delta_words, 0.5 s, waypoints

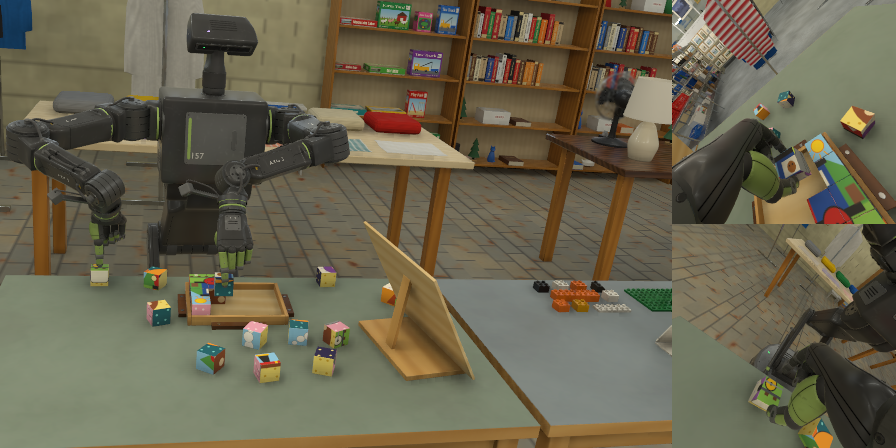R -479 673 1556, 0 100 0, -24 0 97, 34, tips 15 13 125, 15 81 126, 7 43 74, -10 40 66, -21 39 60. L -176 646 1445, 0 100 1, -22 -1 98, 22, tips 15 -20 124, 15 -71 125, 7 -44 68, -10 -41 61, -21 -40 55. Base. Camera 742, 4 33 94, 99 -11 0

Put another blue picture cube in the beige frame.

R right 1 down 23 near 2 ccw 1 close 8t500505500i500495500m500500500l500500500 L left 4 down 24 tipaway 0 close 15t501495499i501505500m500500500r500500500l500501500 B500500500
